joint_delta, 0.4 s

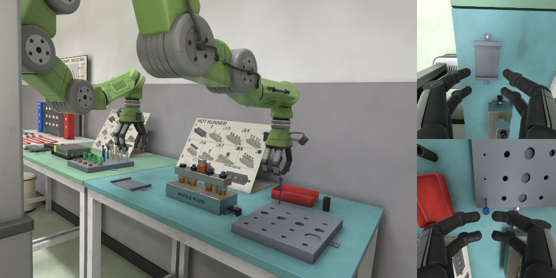R joints -1 20 53 18 145 110 -35, 616 -188 94, 0 0 -100, -100 0 0, 17, tips 18 -17 130, 18 16 130, -18 16 130, -18 -16 131. L joints 21 -23 68 66 123 144 -78, 432 335 128, 0 0 -100, 100 0 0, 54, tips 18 35 147, 18 -35 147, -18 -35 147, -18 35 146. Torso joints 844. Base. Camera -197 -546 299, 78 62 -12, 63 -78 6

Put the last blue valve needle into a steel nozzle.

R500507465506515469516501t500500500i500500500m500500500r500500500 L500500500500500500500501t500500500i500500500m500500500r500500500
